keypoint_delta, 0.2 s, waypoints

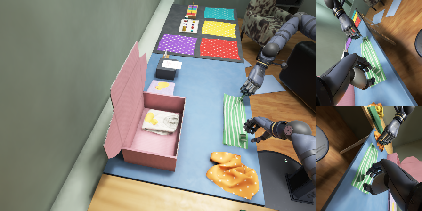R 461 714 761, -35 93 10, -27 0 -96, 27, tips 15 26 124, 21 67 125, 4 68 125, -12 68 122, -27 70 109. L 403 713 480, -36 93 5, -13 0 -99, 26, tips 15 -26 124, 21 -68 125, 4 -67 126, -12 -68 122, -28 -70 109. Base. Camera 1588, 0 73 68, 100 1 0

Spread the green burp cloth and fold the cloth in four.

R487489503524507498522507489t500500500i500500500m500500500r500500500l500500500 L488489502522507496522507496t500500500i500500500m500500500r500501500l500500500 B500500500
